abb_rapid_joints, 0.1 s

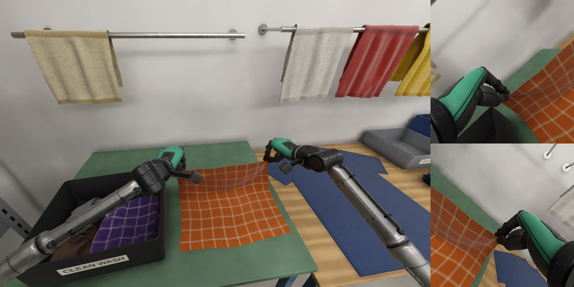R joints 13 40 -4 106 42 -46 0, 577 -289 1033, 45 11 -88, 86 22 47, 0, tips 14 41 125, 25 49 125, 7 52 126, -11 43 56, -22 42 51. L joints 47 33 -59 106 5 -58 56, 576 34 1033, 46 -10 -88, -86 21 -47, 0, tips 15 -39 125, 24 -46 124, 8 -49 127, -10 -43 56, -22 -42 51. Torso joints 356. Base. Head -9 31. Camera 103 -14 1434, 83 -13 -55, -15 -99 0
T_ROB_R: MoveAbsJ [13.2,39.5,-4.4,105.9,42.3,-45.7,-0.1], vmax, fine, tool0;
T_ROB_R: g_MoveTo 0.0;
T_ROB_R: Set_thumb [13.8,40.8,124.8];
T_ROB_R: Set_index [25.2,48.6,125.2];
T_ROB_R: Set_middle [6.7,52.2,126.0];
T_ROB_R: Set_ring [-10.5,42.9,55.7];
T_ROB_R: Set_little [-22.1,41.8,50.9];
T_ROB_L: MoveAbsJ [47.4,32.9,-59.4,105.9,5.2,-57.6,56.0], vmax, fine, tool0;
T_ROB_L: g_MoveTo 0.0;
T_ROB_L: Set_thumb [15.0,-38.8,125.5];
T_ROB_L: Set_index [23.7,-46.4,124.4];
T_ROB_L: Set_middle [7.6,-49.1,126.6];
T_ROB_L: Set_ring [-10.0,-43.2,55.9];
T_ROB_L: Set_little [-21.8,-41.6,51.0];
Set_torso [356.0];
Set_base [0.0,0.0,0.0];
Set_head [-8.6,31.5];

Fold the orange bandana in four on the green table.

T_ROB_R: MoveAbsJ [7.6,40.2,-1.9,109.3,42.4,-43.7,0.3], vmax, fine, tool0;
T_ROB_R: Set_thumb [15.8,53.3,120.6];
T_ROB_R: Set_index [22.4,42.0,122.6];
T_ROB_R: Set_middle [6.3,46.4,122.9];
T_ROB_R: Set_ring [-10.7,43.2,55.5];
T_ROB_R: Set_little [-21.6,41.7,50.8];
T_ROB_L: MoveAbsJ [44.7,33.9,-59.7,109.4,2.5,-59.0,57.6], vmax, fine, tool0;
T_ROB_L: Set_thumb [16.0,-53.6,120.0];
T_ROB_L: Set_index [21.8,-41.4,122.1];
T_ROB_L: Set_middle [5.8,-41.2,122.2];
T_ROB_L: Set_ring [-10.2,-43.5,55.7];
T_ROB_L: Set_little [-21.4,-41.6,51.0];
Set_base [0.1,0.0,0.0];
